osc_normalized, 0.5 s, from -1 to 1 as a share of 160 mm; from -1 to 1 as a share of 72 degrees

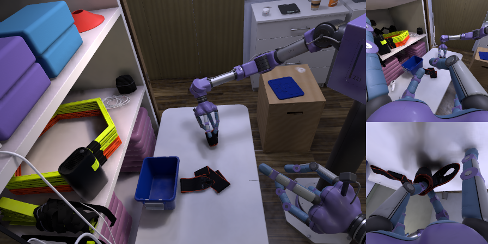R 533 -514 87, 16 63 -76, -82 52 25, 4, tips 0 -12 181, 123 0 175, -1 12 181, -116 0 177. L 717 98 535, 0 -98 -19, -79 -12 60, 24, tips 0 22 179, 146 0 157, 0 -22 179, -146 0 157. Camera 1078 303 1140, -30 -66 -69, -83 54 -15

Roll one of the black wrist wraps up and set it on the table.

[0.000, 0.000, 0.000, 0.000, 0.000, 0.000, 1.00, 0.000, 0.000, 0.000, 0.000, 0.000, 0.000, 0.000, 0.000, 0.000, 0.000, 0.000, 0.000, 0.000, 0.000, 0.000, 0.000, 0.000, 0.000, 0.76, 0.000, 0.000, 0.000, 0.000, 0.000, 0.000, 0.000, 0.000, 0.000, 0.000, 0.000, 0.000]
